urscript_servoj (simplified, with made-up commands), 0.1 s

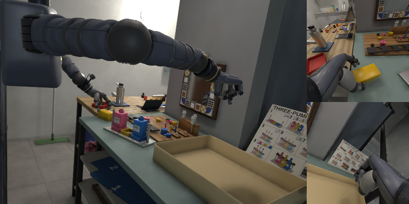R joints 94 62 -99 96 39 -39 63, 688 -331 295, 43 1 -90, 90 -1 43, 0, tips 21 44 80, 18 47 124, 6 44 75, -10 40 66, -22 39 60. L joints 88 95 -138 119 -17 -23 143, 391 388 58, 25 -45 -86, -87 -49 0, 62, tips 15 -9 125, 24 -85 125, 6 -85 126, -10 -40 66, -21 -39 60. Torso joints 797. Base. Camera 91 -1023 456, 39 89 -22, 92 -37 12
right: servoj([1.6415, 1.0742, -1.7281, 1.6806, 0.6840, -0.6856, 1.1001])
right: rq_move(255)
right: set_thumb([0.021, 0.044, 0.080])
right: set_index([0.018, 0.047, 0.124])
right: set_middle([0.006, 0.044, 0.075])
right: set_ring([-0.010, 0.040, 0.066])
right: set_little([-0.022, 0.039, 0.060])
left: servoj([1.5342, 1.6558, -2.4086, 2.0854, -0.2882, -0.3966, 2.4908])
left: rq_move(91)
left: set_thumb([0.015, -0.009, 0.125])
left: set_index([0.024, -0.085, 0.125])
left: set_middle([0.006, -0.085, 0.126])
left: set_ring([-0.010, -0.040, 0.066])
left: set_little([-0.021, -0.039, 0.060])
set_torso([0.797])
set_base([0.000, 0.000, 0.0000])

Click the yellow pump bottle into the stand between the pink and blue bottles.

right: servoj([1.6421, 1.0753, -1.7278, 1.6830, 0.6838, -0.6868, 1.1005])
right: set_index([0.018, 0.048, 0.125])
right: set_little([-0.023, 0.038, 0.060])
left: servoj([1.4958, 1.5943, -2.3982, 2.0907, -0.2127, -0.4974, 2.4220])
left: set_index([0.024, -0.086, 0.125])
left: set_middle([0.006, -0.086, 0.126])
left: set_little([-0.021, -0.039, 0.059])
set_base([0.000, 0.000, -0.0001])
